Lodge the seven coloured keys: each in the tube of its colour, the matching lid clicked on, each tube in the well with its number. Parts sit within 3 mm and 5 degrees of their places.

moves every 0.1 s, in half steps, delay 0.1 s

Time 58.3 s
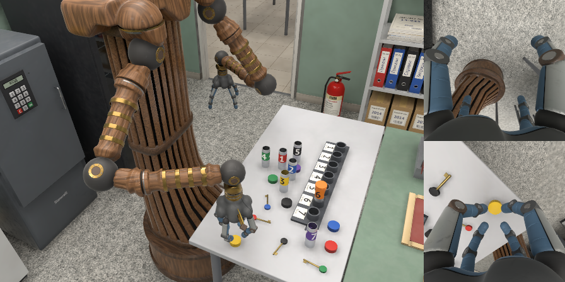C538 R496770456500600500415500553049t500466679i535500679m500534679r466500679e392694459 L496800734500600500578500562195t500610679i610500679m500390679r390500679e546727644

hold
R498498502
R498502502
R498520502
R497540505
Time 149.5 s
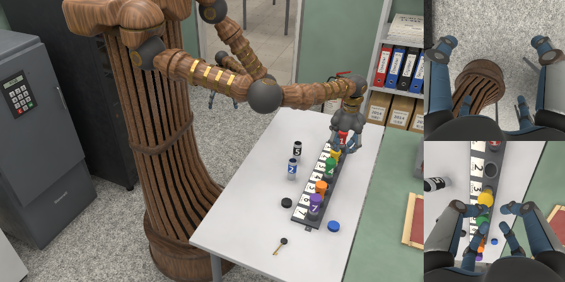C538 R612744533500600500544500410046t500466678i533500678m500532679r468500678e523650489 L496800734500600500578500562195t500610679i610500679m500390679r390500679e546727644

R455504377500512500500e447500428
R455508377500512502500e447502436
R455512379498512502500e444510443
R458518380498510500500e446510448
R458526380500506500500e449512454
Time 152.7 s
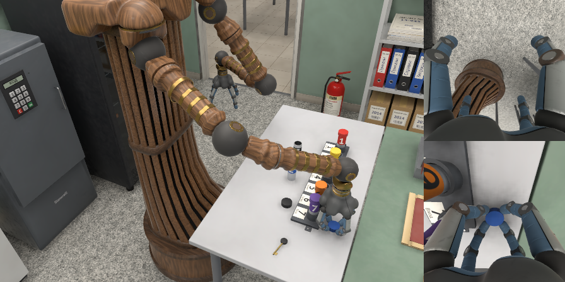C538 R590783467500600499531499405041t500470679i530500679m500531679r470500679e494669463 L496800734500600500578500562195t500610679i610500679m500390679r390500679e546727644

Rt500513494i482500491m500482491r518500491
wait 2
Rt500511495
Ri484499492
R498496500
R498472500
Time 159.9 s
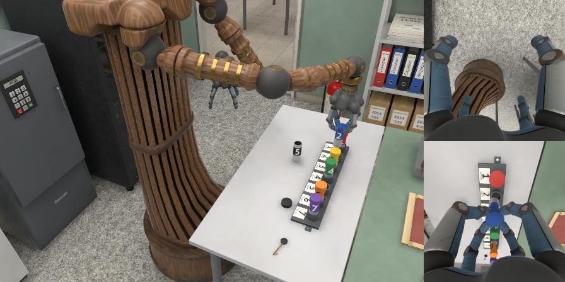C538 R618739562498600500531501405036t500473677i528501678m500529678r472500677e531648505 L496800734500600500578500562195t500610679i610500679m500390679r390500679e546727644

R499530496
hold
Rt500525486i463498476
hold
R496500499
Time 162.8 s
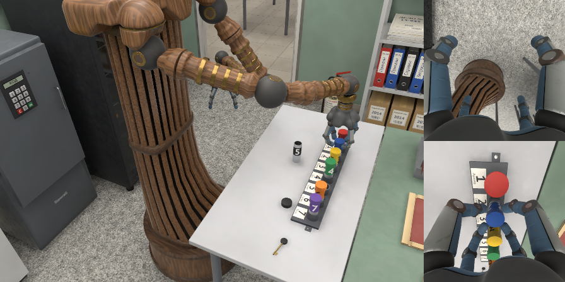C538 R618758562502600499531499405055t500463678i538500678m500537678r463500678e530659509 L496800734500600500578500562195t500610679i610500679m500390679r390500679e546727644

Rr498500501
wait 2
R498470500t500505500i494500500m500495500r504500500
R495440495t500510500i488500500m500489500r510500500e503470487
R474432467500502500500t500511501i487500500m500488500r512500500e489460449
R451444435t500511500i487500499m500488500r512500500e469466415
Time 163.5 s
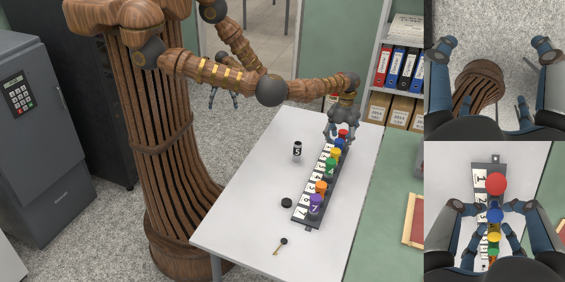C538 R618752562502600499531499405052t500465679i536500679m500536679r463500679e530655507 L496800734500600500578500562195t500610679i610500679m500390679r390500679e546727644

R433468408500502500500t500511500i494500499m500489500r512500500e455480399
R424488394500504502500t500506500i494500500m500494500r506500500e442492396
R421498390500508502500t500504500i495500500m500495500r506500500e432494396
R419500393500508502500t500505497i491500496m500491495r509500495e428498403
R420498395501508504500t500501500i498500500m500498500r503500500e423498410
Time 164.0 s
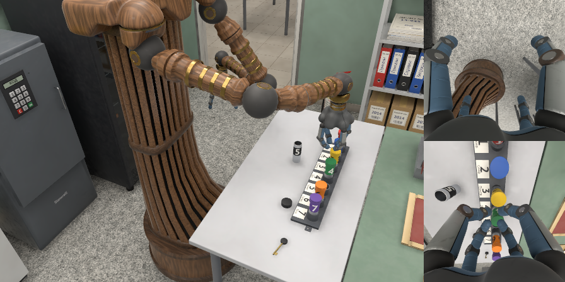C538 R601744538503600499527498404025t500478679i523500679m500523679r477500679e516649479 L496800734500600500578500562195t500610679i610500679m500390679r390500679e546727644

R421498392501508504500e420494417
R421500390500508502500i502500502m500503502e415496422
R421502390500508502500r499500500e410496427
R419502391500508502500e410492434
R419504393500508502500e410496442
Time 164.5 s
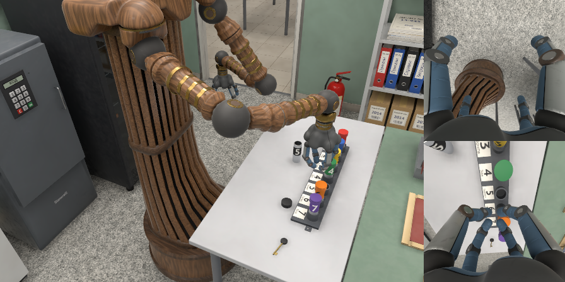C538 R580744508502600499520499402022t500479679i521500679m500520679r480500679e492647455 L496800734500600500578500562195t500610679i610500679m500390679r390500679e546727644

R422506394500508502500e407498449
R422512394500508502500e406498455
R424520394498508502500e410502462
R424526398498508502500e414508470
R427538401500508502500e419512477
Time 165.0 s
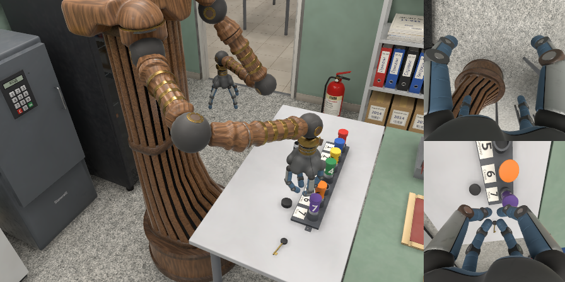C538 R559747479501600500512499401022t500479679i521500679m500521679r479500679e465646441 L496800734500600500578500562195t500610679i610500679m500390679r390500679e546727644

R431552407500506502500e427518483
R442566421498504500500e445530492
R457576442498504500500e465538499
R474572467e487540505
R489556486e499532506
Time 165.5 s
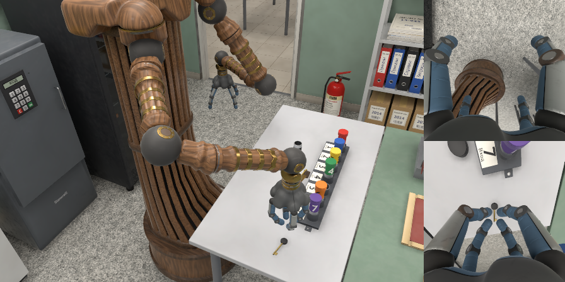C538 R542763456500600500507500400022t500479679i521500679m500521679r479500679e447653437 L496800734500600500578500562195t500610679i610500679m500390679r390500679e546727644

R496530499
hold
hold
hold
hold
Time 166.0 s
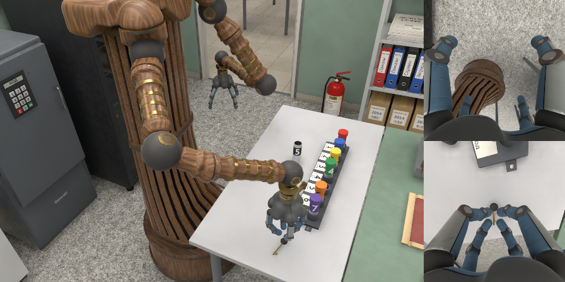C538 R540771454500600500507500400022t500479679i521500679m500521679r479500679e447657438 L496800734500600500578500562195t500610679i610500679m500390679r390500679e546727644

hold
hold
R501498504
hold
hold
hold
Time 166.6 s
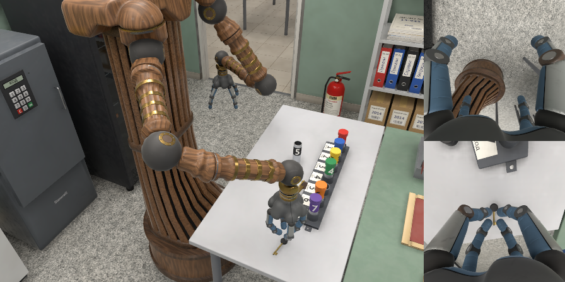C538 R541771454500600499507499400022t500479679i521500679m500521679r479500679e447657438 L496800734500600500578500562195t500610679i610500679m500390679r390500679e546727644

R498520500
R498542500
R497550503
R496544501500498500500e508522508
R498532502
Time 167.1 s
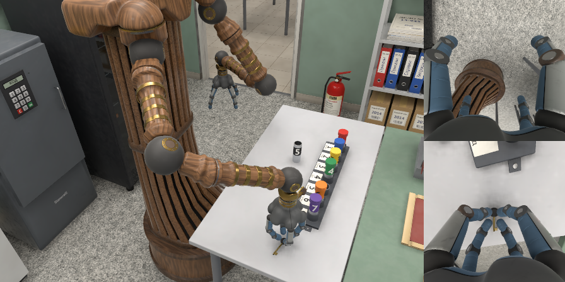C538 R540780454500600500507500400022t500479679i521500679m500521679r479500679e448662439 L496800734500600500578500562195t500610679i610500679m500390679r390500679e546727644

R500518500500500498500
R498508502
hold
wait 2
Ri495500500r505500500
hold
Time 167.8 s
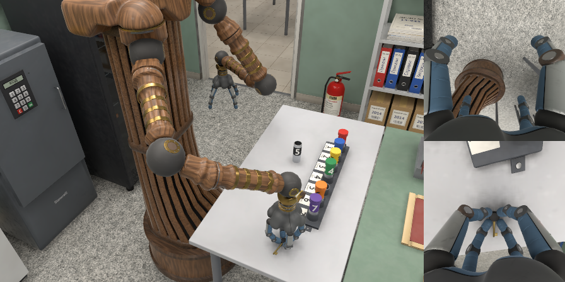C538 R541783454501600500507500400022t500479679i521500679m500521679r479500679e448665440 L496800734500600500578500562195t500610679i610500679m500390679r390500679e546727644

Rt500501499i498500499m500498499r501500499
Rt500511494i485500490m500484491r515500491
Rt500521488i471500480m500471482r528500481
Rt500526483i462500472m500464474r537500473
Rt500522486i467500477m500468478r533500477
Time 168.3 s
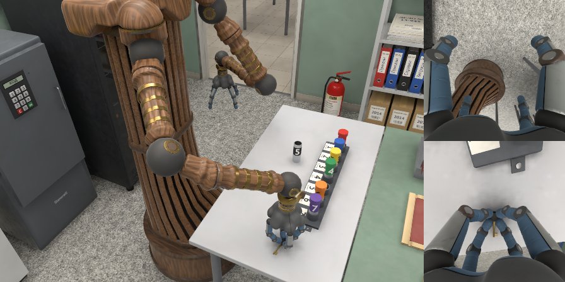C538 R541783454501600500507500400010t500485676i515500676m500515676r484499677e448665440 L496800734500600500578500562195t500610679i610500679m500390679r390500679e546727644

Rt500516489i472500480m500473481r528501480
Rt500517489i471500479m500472480r529500479
Rt500518488i470500478m500472479r530500478
Rt500519487i469500477m500471478r531500477
R498490502i468500476m500470477r532500476
R498462502502500500500
R503426512506498499500e489462488
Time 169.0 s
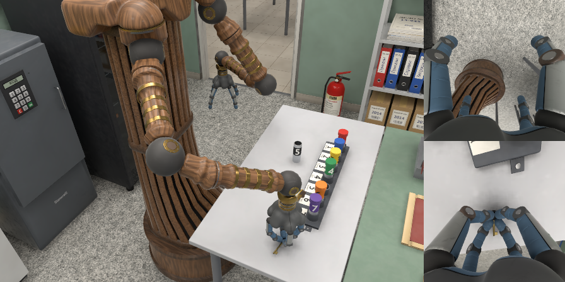C538 R541781454501600500507500400007t500486675i515500676m500514675r485500676e448664440 L496800734500600500578500562195t500610679i610500679m500390679r390500679e546727644

R506400527513496495500e482454485
R511398549525494493500e475470489
R516410564534492488500e470496494
R520426573540490485500e471518500
R524440581543488482500e477540507
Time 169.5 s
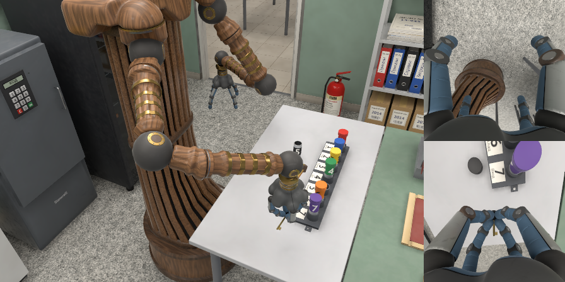C538 R544757466507598520514519403007t500486675i515500676m500513675r485499676e441656437 L496800734500600500578500562195t500610679i610500679m500390679r390500679e546727644

R525452589545488482500e480556513
R526462593545490480500e488570519
R527468594545490480500e489578525
R525474597544490478500e495586532
R528480598542492477500e498594539
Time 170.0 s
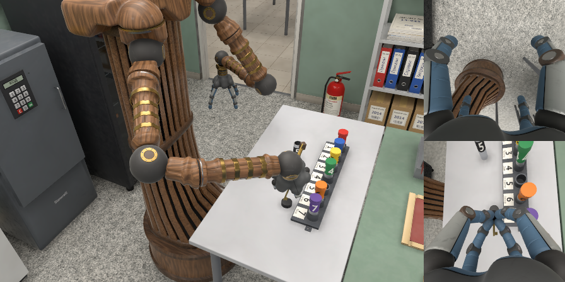C538 R552745492519579558529552420007t500486675i515500676m500513675r485499676e436670440 L496800734500600500578500562195t500610679i610500679m500390679r390500679e546727644

R528484600542492477500e502596547
R528488600542492477500e508598554
R528490600542494477500e510602563
R526494601542496477500e511602571
R526496601542496475500e515598579
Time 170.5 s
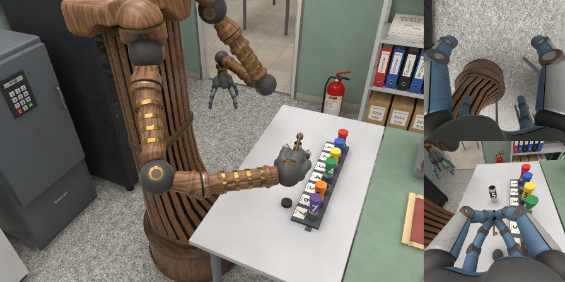C538 R560741520527546585548570447007t500486675i515500676m500513675r485499676e436696453 L496800734500600500578500562195t500610679i610500679m500390679r390500679e546727644

R528498602540498475500e521594588
R529500604538498475500e526588593
R529502606534498478500e530574590
R529502606527500484500e532560583
R525500595518502488500e529542565
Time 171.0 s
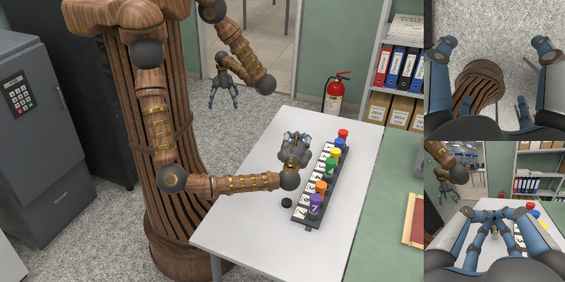C538 R569739549530508595564572474007t500486675i515500676m500513675r485499676e443719476 L496800734500600500578500562195t500610679i610500679m500390679r390500679e546727644

R518500574511502494500e522524542
R511500543e515512521
R501500516
hold
hold
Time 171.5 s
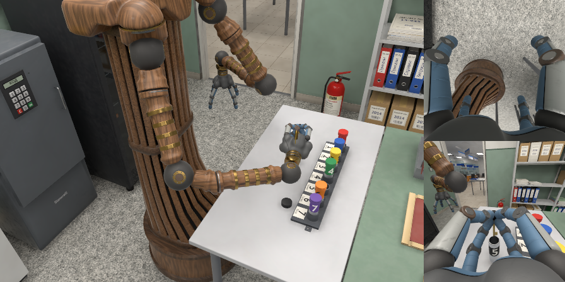C538 R573739563531500595567571478007t500486675i515500676m500513675r485499676e448726486 L496800734500600500578500562195t500610679i610500679m500390679r390500679e546727644

R498498498
hold
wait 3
R493510497
R489522498500498498500
R491532498
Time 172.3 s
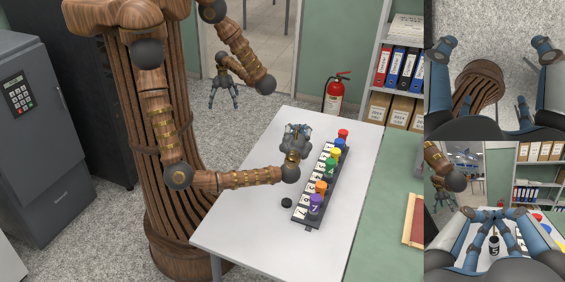C538 R572740563531500595567571478007t500486675i515500676m500513675r485499676e447726487 L496800734500600500578500562195t500610679i610500679m500390679r390500679e546727644

R496536499
R498538500
R500538502
R500534500e513498503
R500526498
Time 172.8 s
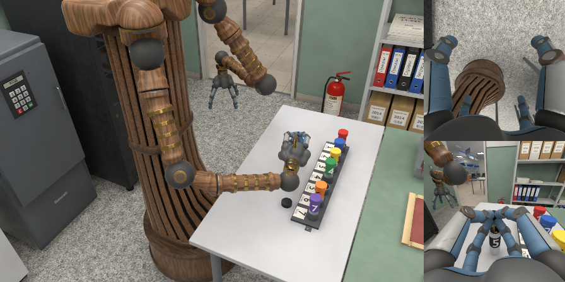C538 R572750563530499595568570479007t500486675i515500676m500513675r485499676e448728491 L496800734500600500578500562195t500610679i610500679m500390679r390500679e546727644

R502516498
R500508500498500500500
hold
hold
hold
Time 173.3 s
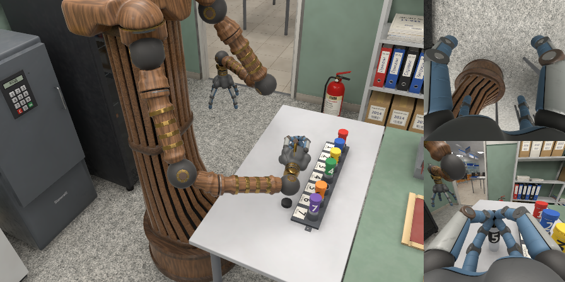C538 R572755562530500595568570478007t500486675i515500676m500513675r485499676e450728491 L496800734500600500578500562195t500610679i610500679m500390679r390500679e546727644

Rt500517488i471500479m500473480r529501479
Rt500507495i484500490m500486491r516501490
Rt500495502i501500500m500503501r499500500
Rt500491504i508500503m500509504r492500503
Rt500490504i509500503m500511504r491501503
Rt500494502m500508503
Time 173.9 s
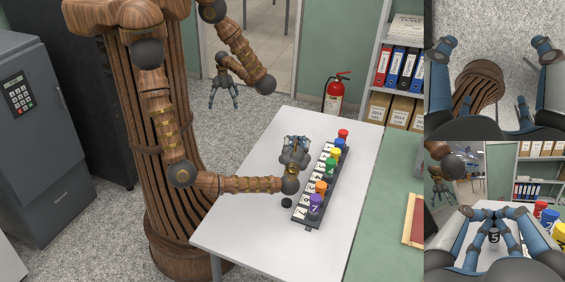C538 R572755562530500595568570478018t500480678i518500677m500518677r481499678e450728491 L496800734500600500578500562195t500610679i610500679m500390679r390500679e546727644

Ri503500501m500503501r497500501
hold
Rt500501500r501500500
hold
hold
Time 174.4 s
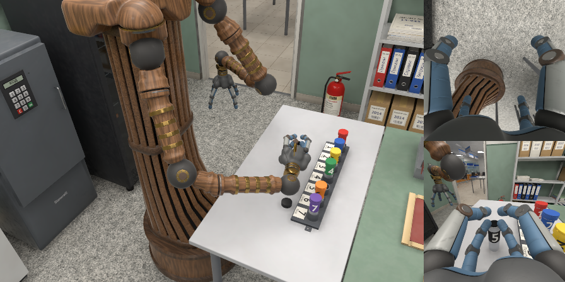C538 R572755562530500595568570478026t500477679i523500679m500523679r477500679e450728491 L496800734500600500578500562195t500610679i610500679m500390679r390500679e546727644

hold
hold
R494474491t500498500i501500500m500501500r499500500
R489452480495500503500t500493500i506500500m500506500r493500500
R482456453481500508500t500488500i511500500m500512500r488500500
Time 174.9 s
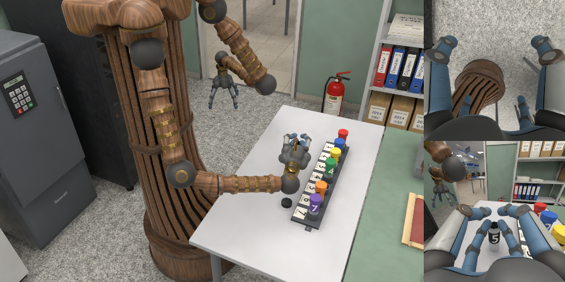C538 R572751561531501595567571478027t500477679i524500679m500524679r477500679e449728490 L496800734500600500578500562195t500610679i610500679m500390679r390500679e546727644

R470472429470500515500i510500500m500510500e473444412
R470484419461502519500e477422394
R472492426453500520500
R473494432452500523500
R473496434452502523500
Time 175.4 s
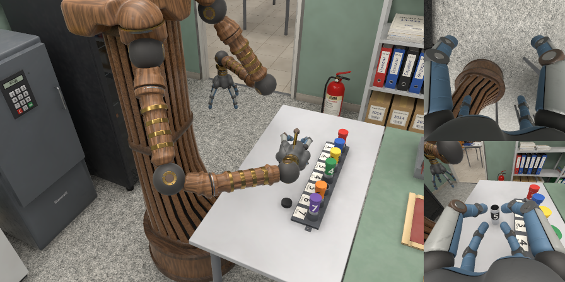C538 R565747542529538588556568453049t500465679i534500679m500534679r466500679e442711467 L496800734500600500578500562195t500610679i610500679m500390679r390500679e546727644

R474500436449502521500
R474504438449502521500e529380428
R476506438451504521500e538382440
R476508438451504521500
R475514440449504521500
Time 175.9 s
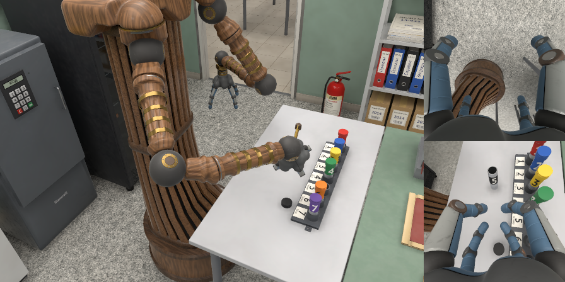C538 R558750523519578560541549423049t500465679i534500679m500534679r465500679e447681446 L496800734500600500578500562195t500610679i610500679m500390679r390500679e546727644

R475520442449506521500
R478528445449506519500e566420494
R479538449451506519500e573434505
R482550455455506518500
R484560463462504514500
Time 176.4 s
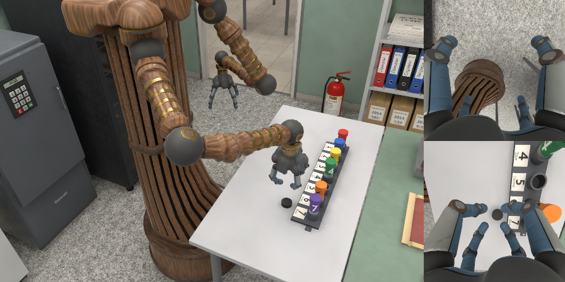C538 R552759506505598517530515406049t500465679i534500679m500534679r465500679e462658442 L496800734500600500578500562195t500610679i610500679m500390679r390500679e546727644

R489560476473502508500
R492552490486502503500e528516516
R493530497494500501500e514512509
Re507506505
hold
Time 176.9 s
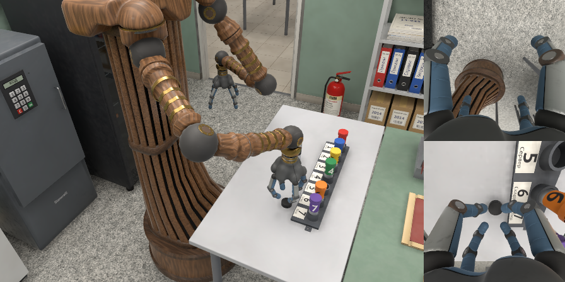C538 R550771500500600500528500404049t500465679i534500679m500534679r465500679e472658446 L496800734500600500578500562195t500610679i610500679m500390679r390500679e546727644

hold
hold
hold
R500520502
R502542502
R500548502
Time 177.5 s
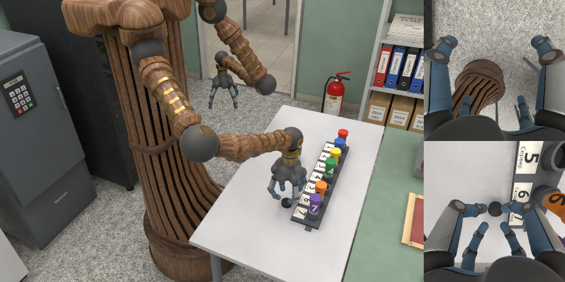C538 R550774501500600500528500404049t500465679i534500679m500534679r465500679e472659446 L496800734500600500578500562195t500610679i610500679m500390679r390500679e546727644

R500542500500502500500e506524511
R500532500e506518509
R498520500e503512505
hold
R498500500
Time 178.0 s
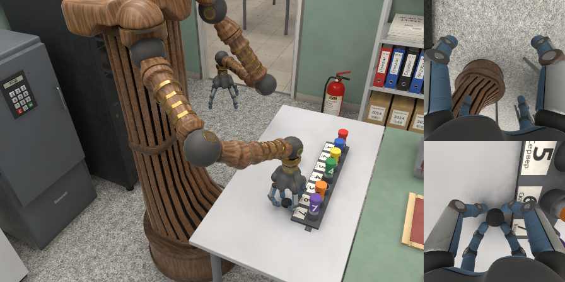C538 R551783500500600500527500404049t500465679i534500679m500534679r465500679e473666449 L496800734500600500578500562195t500610679i610500679m500390679r390500679e546727644

hold
Rm500501500
Rt500503500i497500500m500497500r503500500
Rt500505500i495500500m500495500r505500500
Rt500505500i495500500r505500500
Rt500505500i495500500m500495500r506500500
Rt500501500i499500500m500499500r506500500
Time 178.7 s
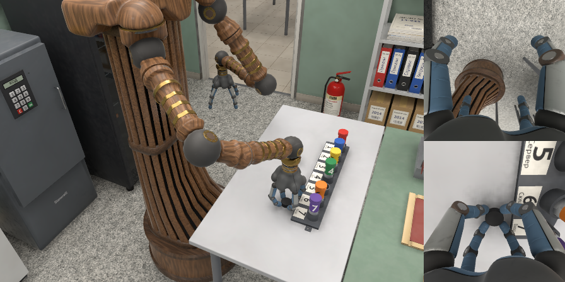C538 R551783500500600500527500404041t500470679i531500679m500531679r469500679e474666449 L496800734500600500578500562195t500610679i610500679m500390679r390500679e546727644

Rt500503498i495500497m500495497r505500497
Rt500508496i488500494m500488494r511500494
Rt500512494i481500491m500482491r517500491
Rt500512494
hold
hold
